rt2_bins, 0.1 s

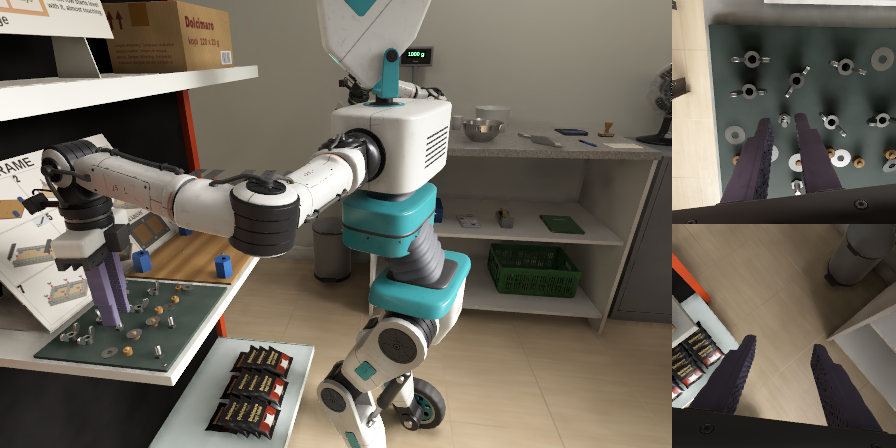R 374 -354 132, 41 -20 -89, -44 -90 0, 58. L 290 612 36, 1 1 -100, 51 -86 0, 24. Base. Camera -311 896 435, 46 -79 -40, -87 -50 -1

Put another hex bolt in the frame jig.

0 128 128 128 128 128 128 140 128 128 126 128 128 128 207 128 128 128
